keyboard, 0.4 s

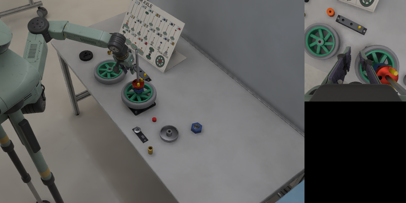R -121 1187 1268, 16 94 29, 87 0 -50, 24. Base. Camera 1334, 0 75 66, 100 0 0

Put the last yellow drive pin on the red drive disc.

> d48 f39 w61 e13
